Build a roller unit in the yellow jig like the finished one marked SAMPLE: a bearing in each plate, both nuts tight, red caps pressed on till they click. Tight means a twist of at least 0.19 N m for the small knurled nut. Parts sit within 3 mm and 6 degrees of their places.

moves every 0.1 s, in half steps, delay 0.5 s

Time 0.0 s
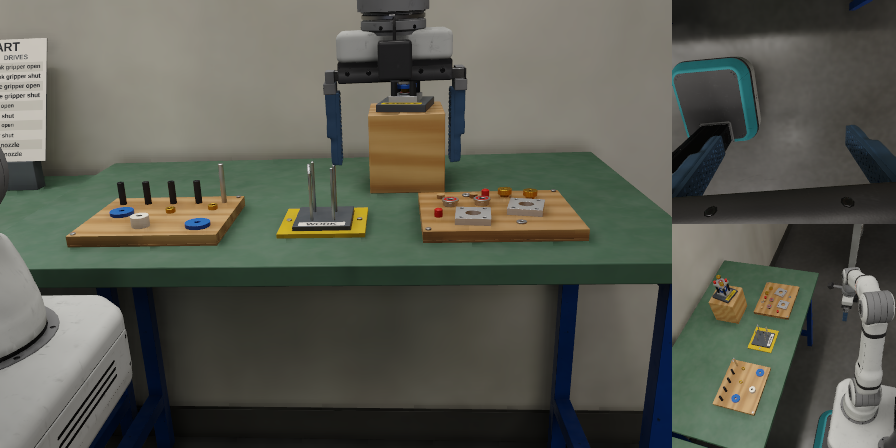C519 R511539424500600500600500493110e431436405

hold
B500500498
B500500492
B500500483
B500500471
B500500460
R501500497 B500500450
B500500439
B500500429
B501500418
B502500408
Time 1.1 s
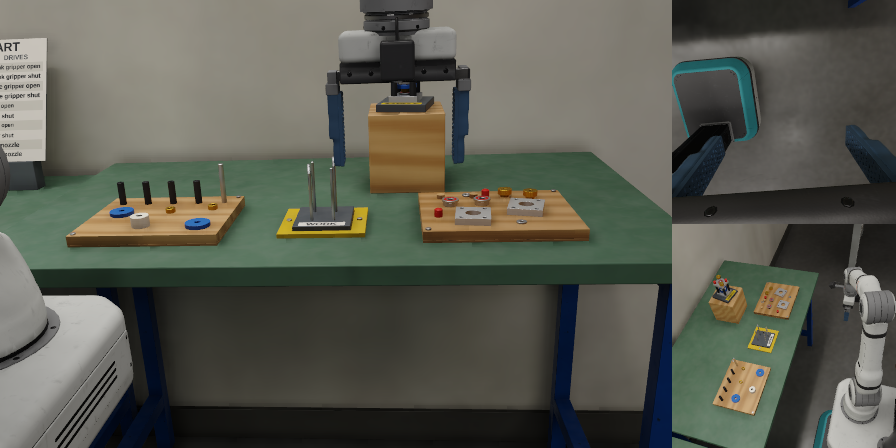C519 R512539421500600500600500491110e432436404

R502500499 B501500399
B500502393
B501499389
R504502502500502500500 B502499384
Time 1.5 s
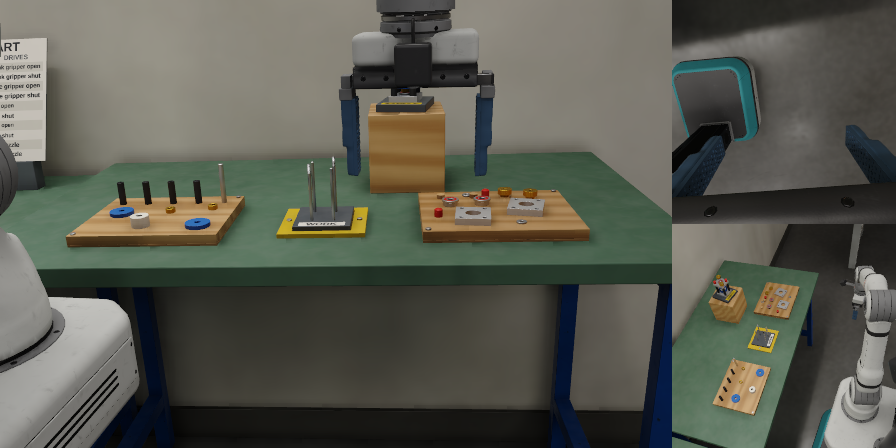C519 R515539407500600500598500478110e434436399

B499503386
R489496497 B499503383
B503498386
B501501389
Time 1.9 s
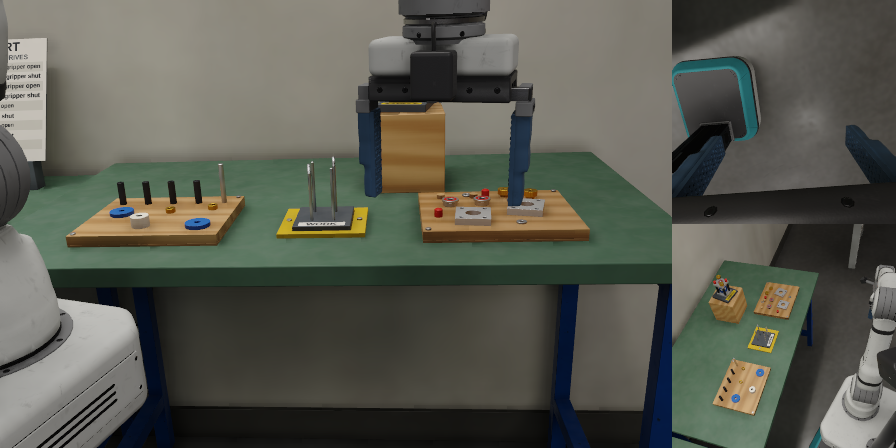C519 R517538386500600500592500462110e436436394

B498506393
B501501393
B501501395
B498506405
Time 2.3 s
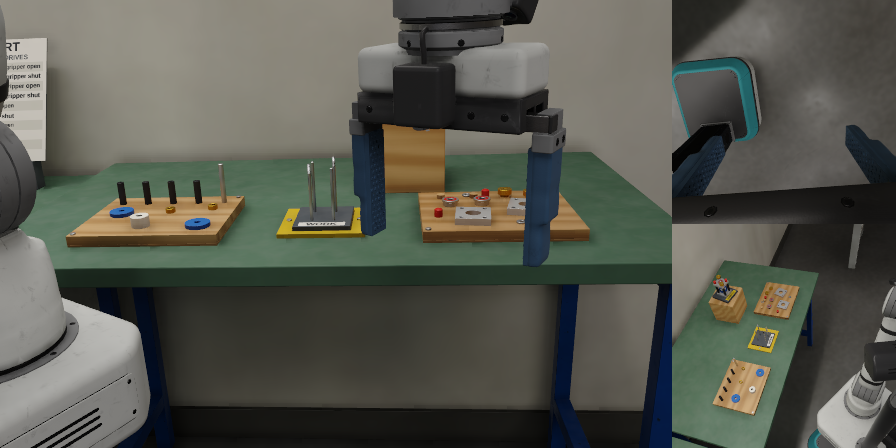C519 R513537357501600500579499438110e438436385

B499504409
R501498502 B501501415
B499505421
B500506428
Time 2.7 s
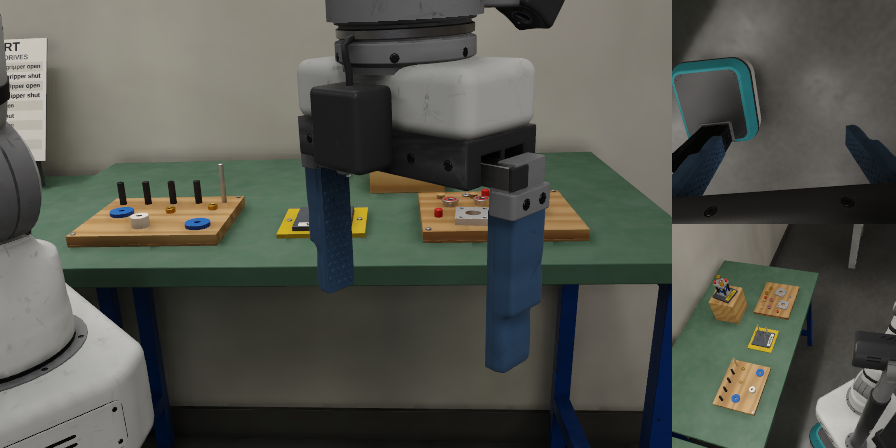C519 R504538329501600500560499420110e439436376

B503502437
B503504442
R503502501 B502506453
R490492506499498498500 B503505462
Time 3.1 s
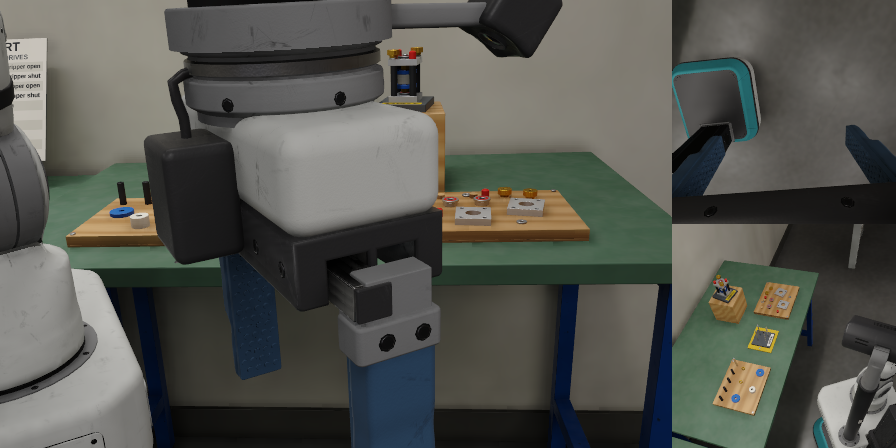C519 R491540305499600501540501408110e434436367

R506502499 B503504469
hold
B504505491
B509505505
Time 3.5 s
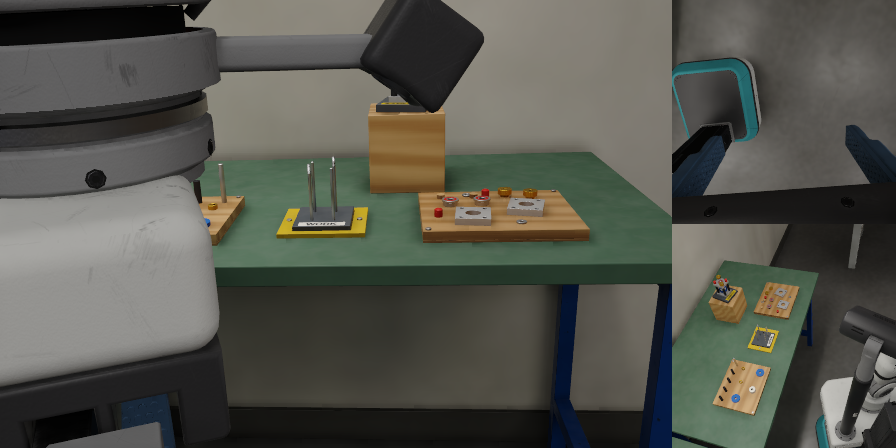C519 R479540295500600501528501404110e433436363

R506502499 B515505521
R505500504 B521505538
B526506553
R503500501 B530506564
